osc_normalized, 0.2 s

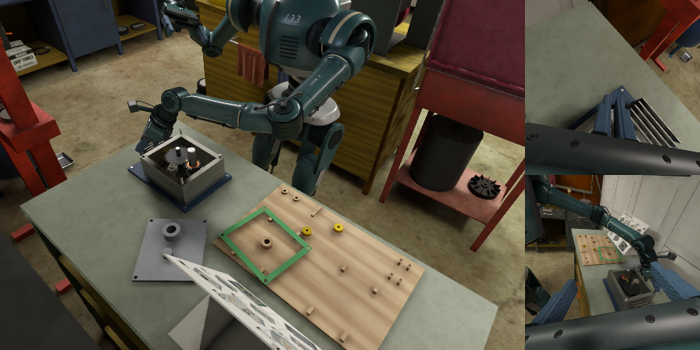R 307 -213 347, 26 93 -25, 90 -14 41, 110. L 593 -64 129, 47 -40 -79, -64 -76 0, 6. Base. Camera 869 782 800, -49 -54 -69, -76 65 3

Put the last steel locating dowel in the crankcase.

[0.000, 0.000, 0.000, 0.000, 0.000, 0.000, -1.00, 0.004, 0.004, -0.019, 0.000, 0.000, 0.000, 1.00, 0.000, 0.000, 0.000]
